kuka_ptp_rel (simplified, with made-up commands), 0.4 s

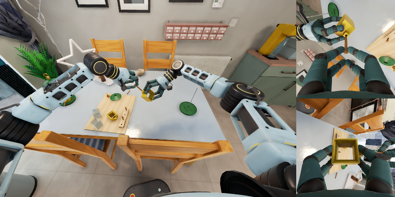R joints 80 37 -84 61 135 -77 -75, 562 -111 270, -15 78 -61, 6 62 78, 51, tips 19 -34 131, 19 33 131, -19 33 131, -19 -34 131. L joints 78 27 -66 90 77 -65 -23, 583 -26 351, 36 -58 -73, -2 78 -62, 5, tips 19 11 131, 19 -10 131, -19 -5 130, -19 6 130. Torso joints 751. Base. Head -11 46. Camera 134 -17 682, 68 -14 -72, -20 -98 0

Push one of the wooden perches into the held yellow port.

R: GRIP(35.8)
L: PTP_REL {A1 -0.46, A2 -1.01, A3 -0.68, A4 -0.41, A5 -1.04, A6 0.55, A7 0.61}
L: GRIP(0.3)
